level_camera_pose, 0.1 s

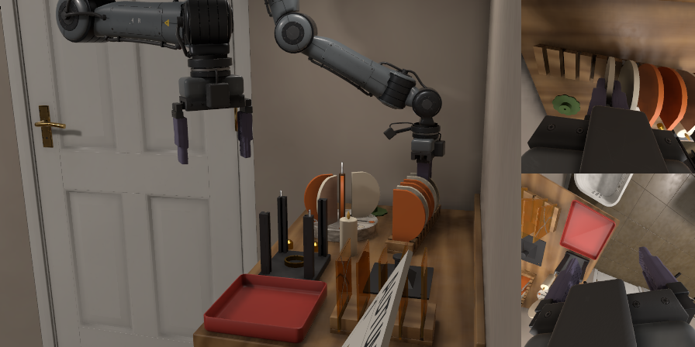R -81 191 971, 0 100 0, -94 0 -34, 94. L 398 391 1482, 0 100 0, -44 0 -90, 12. Base. Camera 1310, -1 23 97, 100 3 0
R480548493500600500406500466094 L599598620500600500456500410012 B500500500

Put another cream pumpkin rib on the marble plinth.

L599590620500600500456500410000
